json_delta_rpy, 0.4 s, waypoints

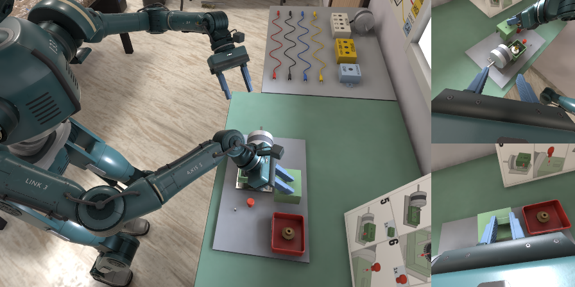R 705 -43 854, 73 1 -68, 2 -100 0, 26. L 544 201 943, 41 -59 -70, -82 -57 0, 60. Base. Camera 635 -497 1531, -16 63 -76, 98 18 -5

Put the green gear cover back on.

{"right": {"position": {"x": -72.5, "y": 30.7, "z": 78.3}, "grip": 0.00}, "left": {"position": {"x": -0.1, "y": 0.0, "z": 0.0}}, "base": {"forward": -0.1, "left": 0.0, "turn_left": 0.0}}
